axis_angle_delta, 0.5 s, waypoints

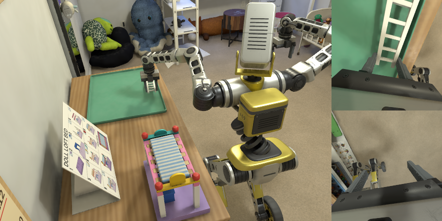R 320 -338 220, 0 0 -100, 0 -100 0, 110. L 517 388 57, -3 1 -100, -10 -99 0, 53. Base. Camera -860 567 913, 79 -15 -60, -24 -97 -8

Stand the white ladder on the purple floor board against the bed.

right position: 0.0 0.0 0.0
left position: -16.7 6.7 5.9; rotation: 0.05 1.00 0.08 18.9; gripper: 4.3
base: 0.0 0.0 0.0
